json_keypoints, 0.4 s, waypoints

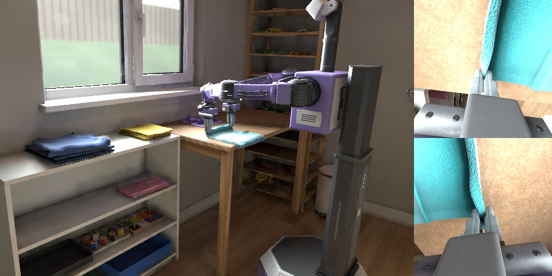R 617 -110 820, -3 0 -100, 100 0 -3, 11. L 618 108 821, -2 0 -100, -100 1 2, 5. Base. Camera -465 1518 1243, 59 -77 -25, -79 -62 3
{"right": {"points": [620.6, -110.5, 940.4, 601.5, -110.1, 820.9, 632.7, -110.1, 820.0]}, "left": {"points": [620.6, 107.9, 940.7, 605.8, 108.0, 821.0, 630.4, 107.7, 820.5]}, "base": [0.0, 0.0, 0.000]}

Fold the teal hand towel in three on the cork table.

{"right": {"points": [579.3, -108.3, 974.3, 572.5, -108.3, 853.8, 598.5, -108.1, 855.1]}, "left": {"points": [577.8, 109.5, 974.1, 575.0, 109.8, 853.7, 594.9, 109.6, 854.9]}, "base": [0.3, 0.0, 0.001]}
